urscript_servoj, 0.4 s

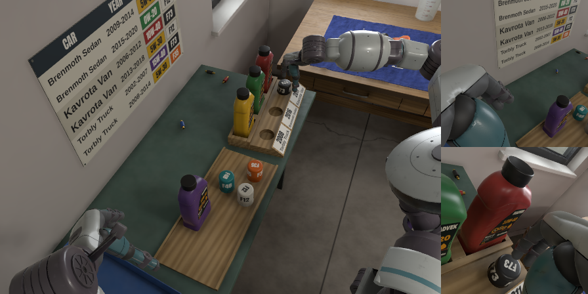R joints 145 73 -103 106 -119 83 -105, 757 -515 144, 0 0 -100, 75 -66 0, 82, tips 21 6 153, 30 109 155, 5 109 155. L joints 132 74 -48 87 -66 100 -156, 618 476 467, -19 -48 -86, -97 24 8, 119, tips 21 14 152, 30 -130 154, 6 -130 154. Torso joints 282. Camera 250 640 1132, 41 -52 -75, -82 -58 -4
servoj([2.5345, 1.2771, -1.8064, 1.8497, -2.0816, 1.4449, -1.8322]) # right
rq_move(78) # right
set_thumb([0.021, 0.006, 0.153]) # right
set_index([0.030, 0.109, 0.155]) # right
set_middle([0.005, 0.109, 0.155]) # right
servoj([2.3121, 1.2879, -0.8458, 1.5191, -1.1523, 1.7505, -2.7165]) # left
rq_move(0) # left
set_thumb([0.021, 0.014, 0.152]) # left
set_index([0.030, -0.130, 0.154]) # left
set_middle([0.006, -0.130, 0.154]) # left
set_torso([0.282])

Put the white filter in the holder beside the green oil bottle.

servoj([2.6080, 1.3026, -1.8198, 2.0335, -1.9995, 1.3811, -1.9762]) # right
rq_move(76) # right
set_index([0.030, 0.110, 0.155]) # right
set_middle([0.005, 0.110, 0.155]) # right
servoj([2.3181, 1.2847, -0.8442, 1.5167, -1.1545, 1.7555, -2.7144]) # left
set_torso([0.279])
